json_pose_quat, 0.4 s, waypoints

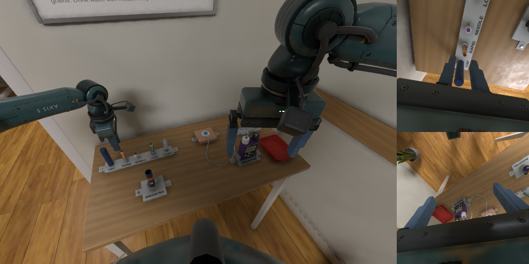R 334 -113 301, 0 0 -100, 0 100 0, 110. L 518 313 106, 1 1 -100, -93 -37 -2, 28. Base. Camera 113 3 543, 74 2 -67, 3 -100 0
{"right": {"position": [0.334, -0.113, 0.301], "rotation": [0.000, 0.000, 1.000, 0.001], "gripper": 0.110}, "left": {"position": [0.518, 0.313, 0.106], "rotation": [0.010, -0.829, 0.560, -0.002], "gripper": 0.028}, "base": [0.000, 0.000, 0.000]}

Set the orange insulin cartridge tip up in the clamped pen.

{"left": {"position": [0.518, 0.307, 0.052], "rotation": [0.003, -0.828, 0.560, 0.000], "gripper": 0.019}}
